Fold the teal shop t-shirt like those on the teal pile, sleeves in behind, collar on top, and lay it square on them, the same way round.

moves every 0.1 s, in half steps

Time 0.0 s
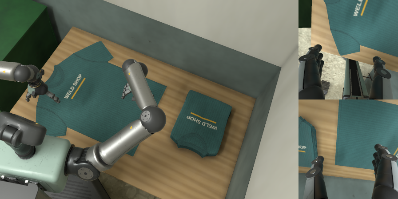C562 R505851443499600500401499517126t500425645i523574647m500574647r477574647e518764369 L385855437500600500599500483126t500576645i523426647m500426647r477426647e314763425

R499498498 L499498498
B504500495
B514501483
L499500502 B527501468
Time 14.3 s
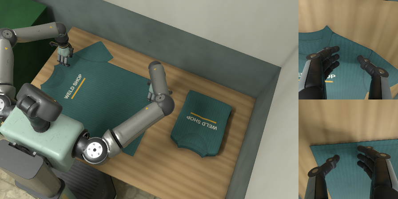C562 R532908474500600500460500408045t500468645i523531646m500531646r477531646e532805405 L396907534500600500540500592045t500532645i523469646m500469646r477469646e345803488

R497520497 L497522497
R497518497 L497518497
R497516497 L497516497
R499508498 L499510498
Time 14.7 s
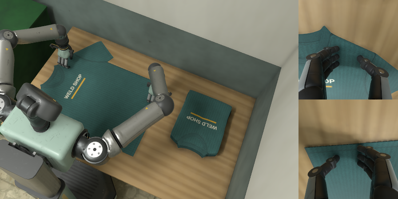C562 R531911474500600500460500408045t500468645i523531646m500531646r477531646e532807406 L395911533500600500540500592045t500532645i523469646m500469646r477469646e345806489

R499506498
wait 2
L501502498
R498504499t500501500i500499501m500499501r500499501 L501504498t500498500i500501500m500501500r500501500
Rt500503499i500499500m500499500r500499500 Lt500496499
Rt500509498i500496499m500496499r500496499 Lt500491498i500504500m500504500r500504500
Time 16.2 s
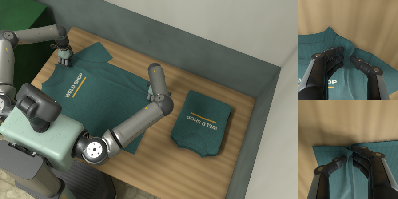C562 R531911474500600500460500408015t500486642i523518645m500518645r477519645e532807406 L395912533500600500540500592015t500514642i523481645m500481645r477481645e345807489

R501502498t500491504r500502502
Rt500495502i500501501 Lt500498500i500503500m500503500r500503500
Rt500499501r500502501 Lt500495499i500504499m500504499r500505499
Rt500505499i500498500m500498500r500499500 Lt500496499r500504499
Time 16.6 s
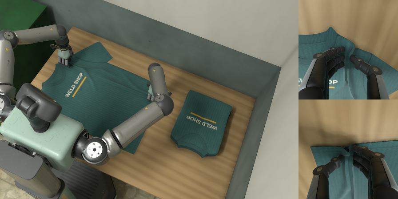C562 R531911474500600500460500408020t500481644i523519646m500519646r477519646e532807406 L395912533500600500540500592010t500512642i523484645m500484645r477484645e345807489

Rt500509497i500496499m500496499r500497499 Lt500499500i500502500m500502500r500502500
Rt500512496i500494499m500494499r500495499 Lt500499500r500502500
Rt500514494i500492498m500492498r500492498 L498500499t500498500i500502500m500502500
Rt500514494i500491498m500491498r500492498 Lt500496500i500503500m500503500r500503500
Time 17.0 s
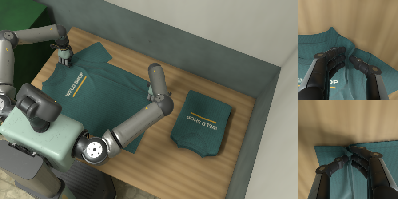C562 R531911474500600500460500408006t500491641i523514645m500514645r477515645e532807406 L395912533500600500540500592008t500511642i523486645m500486645r477486645e345807489

Rt500512495i500492498m500492498r500492498 Lt500490496i500506498m500506498r500506498
Rt500512495i500493498m500490497r500493498 Lt500487494i500508497m500509497r500509497
Ri500494498 Lt500486493i500509497m500510497r500509497
Rt500514493i500493498m500487496r500493498 Lt500485492i500508497m500512496r500509497
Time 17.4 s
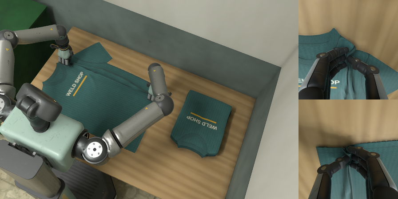C562 R531911474500600500460500408002t500495641i523507644m500514645r477508643e532807406 L395912533500600500540500592000t500505640i523493643m500487645r477491644e345807489

Rt500516492i500493498m500486496r500493498 Lt500484491i500508498m500513496r500510497
Rt500517490i500493497m500484495r500492497 Lt500483490i500507498m500515495
Rt500519488i500493497m500483494r500492497 Lt500482489i500506498m500516494r500510496
Rt500519488m500482494r500492497 Lt500482489i500505498m500517494
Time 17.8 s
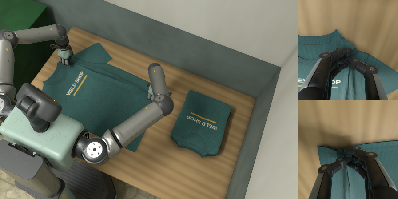C562 R531911474500600500460500408001t500496641i523502642m500515646r477505643e532807406 L395912533500600500540500592000t500503640i523499641m500486646r477494644e345807489

Rt500519488 Lr500509496
Rt500519488m500481493r500493497 Lm500518493r500509496
Rt500519488i500496499 Lt500483489i500503499m500519493
hold
Lt500483490
Rm500480493r500493497 Lm500520492r500508497
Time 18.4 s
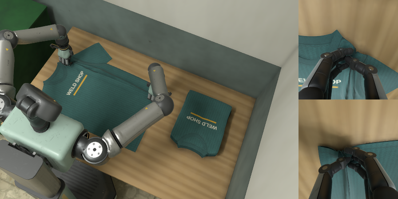C562 R531911474500600500460500408000t500497640i523500642m500515646r477504643e532807406 L395912533500600500540500592000t500500639i523503640m500485647r477497643e345807489

hold
Rt500519488 Li500502500m500521492
Lr500507497
Lt500486492
Lt500486491m500522491
Ri500496498 Li500502500r500508497
Lt500485490r500508496
R500500494 L497500497i500502499
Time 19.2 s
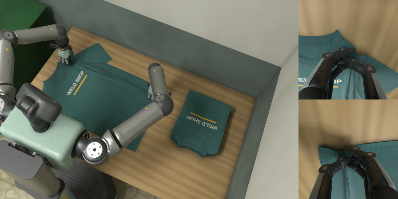C562 R531911474500600500460500408000t500497640i523499642m500515647r477503643e532807406 L395911533500600500540500592000t500497638i523505641m500485648r477499643e345807489

R500492492 L495492494m500523490
R498482491m500479492 L496482493500500500500
R497474489t500518489 L494472492
R496470484m500478491r500493497 L491468489t500486491
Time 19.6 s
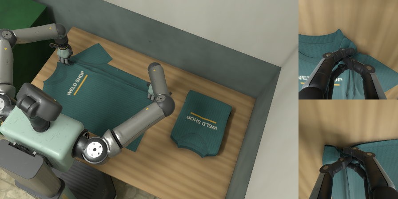C562 R531908473500600500460500408000t500500639i523497641m500516648r477502642e533805404 L395908533500600500540500591000t500495638i523506640m500485648r477505640e343805488

R495468482i500498499m500477491 L492468485i500501500m500524490r500503499
R493468483 L493468483m500525490
R491468481t500515490 L491468481
R492468479i500498500m500476490 L490466478t500487491i500501500
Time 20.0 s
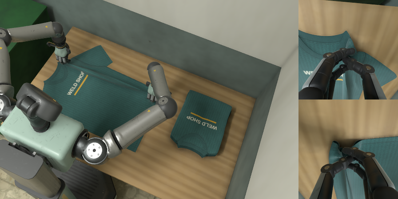C562 R530901469500600500460500408000t500503638i523496640m500517648r477500642e535801400 L393901529500600500540500592000t500494638i523507640m500485649r477507639e338801487

R490470476m500475490r500495498 L488468478r500501500
R489470474r500495498 L487470475i500501500m500526489
R489472474t500514491 L487472473
R489474476i500499499r500495498 L489474476t500488492i500501500r500501500
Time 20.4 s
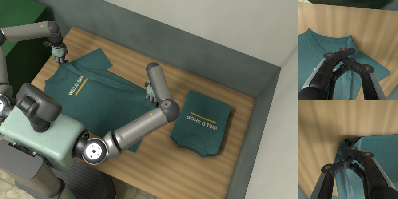C562 R528895464501600500460501408000t500505638i523494640m500517649r477498641e538798394 L391895524500600500540500592000t500493637i523508640m500486649r477508639e333798485

R488478478t500514491m500474489 L490478476t500488492i500501500m500525489r500501500
R489482480i500498500 L492480477t500487491i500502500m500527488r500502500
R491484481i500499500 L492484479t500512507i500488507m500511497r500488507
R494490486i500499500m500473489 L493490488i500487507r500487507
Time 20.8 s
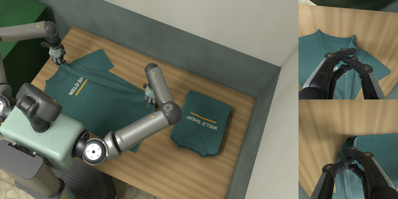C562 R525891459501600500460500408000t500507638i523493640m500518649r477495640e539796390 L389891520500600500540500591000t500495639i523507641m500485650r477507641e329796483

Rt500513491i500499500r500498500 L497496495m500511497
hold
Ri500499500m500472489r500498500
R499498498i500498499m500471488r500498499
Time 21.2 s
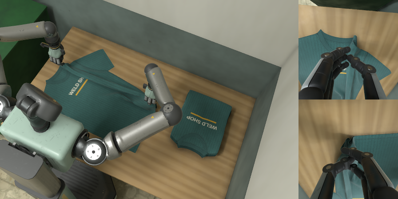C562 R525891459500600500460500408000t500507638i523492640m500517650r477494640e539796390 L389891519500600500540500592000t500506645i523496647m500491649r477496646e328796483

Rt500514490 Lt500499499i500501500m500506498r500501500
Rr500498499 Li500501500r500501500
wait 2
Rt500515490i500499500m500470487
hold
Ri500499500r500499500 Lm500504498r500499500
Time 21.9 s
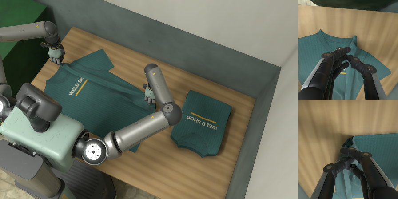C562 R525891459500600500460500408000t500507639i523490639m500518651r477492639e539796390 L388891519500600500540500592000t500505645i523497647m500492649r477497646e328796483

Rt500516489i500498500m500468487r500498500
hold
Rt500516488i500498500m500467486r500498500
Rr500498500
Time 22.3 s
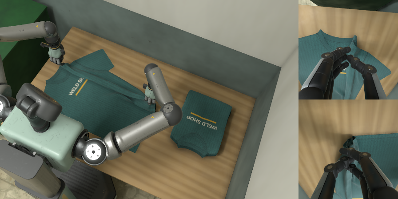C562 R525891459500600500460500408000t500507640i523489639m500519651r477490640e539796390 L388891519500600500540500591000t500505645i523497647m500491649r477496646e328796483

Rt500517487m500466486 Lr500501500
Ri500499500
hold
Rt500518486m500465485
Ri500499499
Rt500518486r500499500
Lt500500499
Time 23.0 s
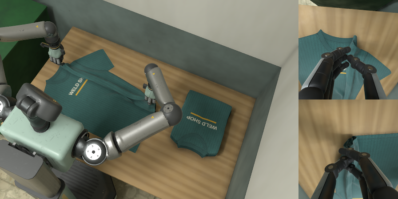C562 R525891459500600500460500408000t500507641i523487639m500519652r477488640e539796390 L388891519500600500540500591000t500505645i523497647m500491649r477497646e328796483

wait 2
Lt500498500m500505498
Lt500498500
hold
Lm500504498
hold
Lt500499500
hold
Lt500499499
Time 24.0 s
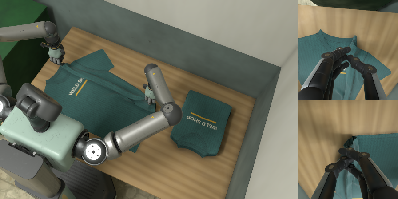C562 R525891459500600500460500408000t500507641i523487639m500520652r477488640e539796390 L388891519500600500540500592000t500506645i523497647m500492648r477497646e328796483

hold
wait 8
Li500500499
hold
hold
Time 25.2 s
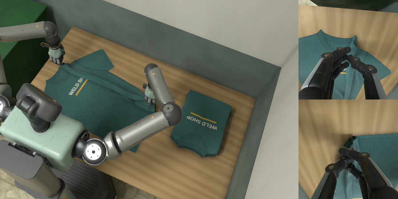C562 R525891459500600500460500408000t500507641i523487639m500520652r477488640e539796390 L388891519500600500540500592000t500506644i523497646m500492648r477497646e328796483

hold
L502498499t500503500i500496501m500500499r500496500
L506500500t500518502i500481503m500486500r500482502
L508500500t500531502i500474502m500477500r500468501
L508500500t500531500i500472500m500474499r500474500
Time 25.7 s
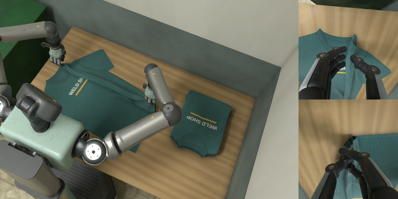C562 R525891459500600500460500408000t500507641i523487639m500520652r477488640e539796390 L390891519500600500540500591020t500519646i523483648m500481648r477482648e330796483

L508502500t500524499i500480499m500479499r500480499
L508504500t500513499i500486499m500487499r500488499
L508504500
L511504499
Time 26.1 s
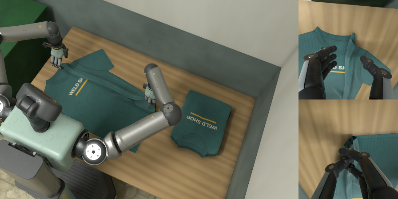C562 R525891459500600500460500408000t500508641i523487639m500520652r477488640e539796390 L392892520500600500540500592063t500541645i523462647m500461647r477461647e332796484

L511504499t500501500
L510504501
L508506500
L508508500
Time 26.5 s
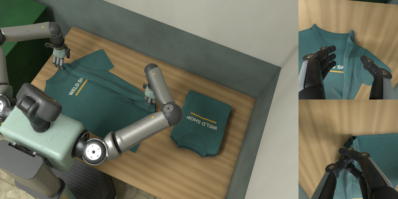C562 R525891459500600500460500408000t500507641i523487639m500520652r477488640e539796390 L394893521500600500540500592064t500542645i523460647m500460647r477460647e334797485

L508508500
L507508498
L507508498
L506510500
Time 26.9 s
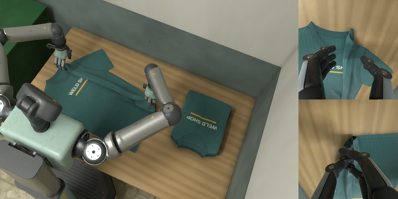C562 R525891459500600500460500408000t500507641i523487639m500520652r477488640e539796390 L396895521500600500540500591064t500542645i523460647m500460647r477460647e336798486

L506512500
L504512499
L504514499
L504516499
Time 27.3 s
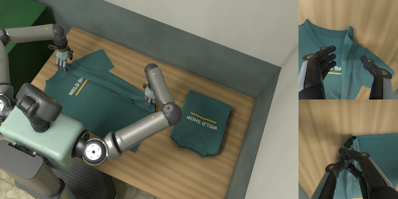C562 R525891459500600500460500408000t500508641i523487639m500520652r477488640e539796390 L397899521500600500540500592064t500542645i523460647m500460647r477460647e338800486

L502514499
L502514499
L501514498
L501514498
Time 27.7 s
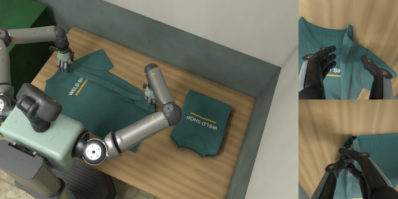C562 R525891459500600500460500408000t500507641i523487639m500519652r477488640e539796390 L398902521500600500540500591064t500542645i523460647m500460647r477460647e339802487

L499514498
L499512498
L499512498
L499512498
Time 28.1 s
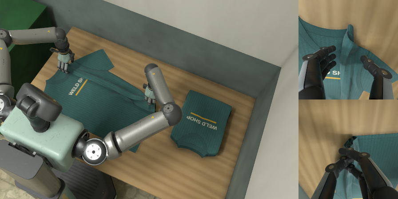C562 R525891459500600500460500408000t500507641i523487639m500520652r477488640e539796390 L398905521500600500540500592064t500542645i523460647m500460647r477460647e339804487

L499510498
L501510498
L501510498
L499508498
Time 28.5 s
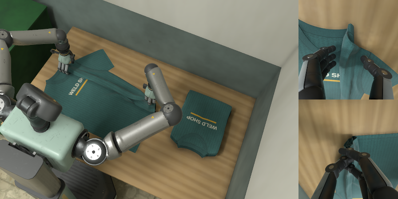C562 R525891459500600500460500408000t500507641i523487639m500520652r477488640e539796390 L399908521500600500540500591064t500542645i523460647m500460647r477460647e340805488

L499508498
L499508498
L498506499
L498504499
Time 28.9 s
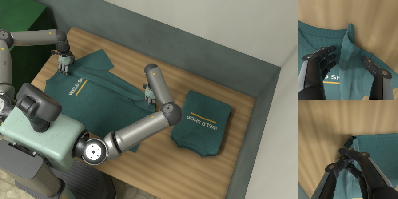C562 R525891459500600500460500408000t500507641i523487639m500519652r477488640e539796390 L398910521500600500540500591064t500542645i523460647m500460647r477460647e340806488

L499502498
hold
hold
L498500499
Lt500498500i500502500m500502500r500502500
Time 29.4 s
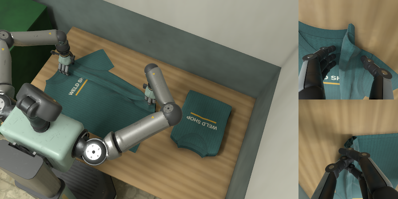C562 R525891459500600500460500408000t500508641i523487639m500520652r477488640e539796390 L398911521500600500540500591064t500542645i523460647m500460647r477460647e340806488

Li500501500m500501500r500501500
L501498498t500493499i500504499m500504499r500504499
Lt500488498i500507499m500506499r500506499
Lt500486498i500508499m500508499r500508499
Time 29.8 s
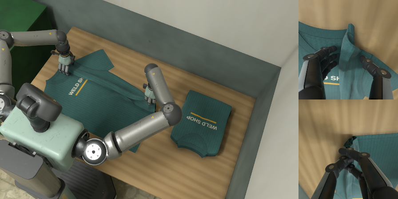C562 R525891459500600500460500408000t500507641i523487639m500519652r477488640e539796390 L398911521500600500540500591055t500536644i523464646m500463646r477464646e340807488

Lt500488498i500508500m500508500r500508500
Lt500503501i500500501m500500501r500500501
Lt500501501i500500501m500500501r500499500
Lt500499501i500501500m500501500r500501500
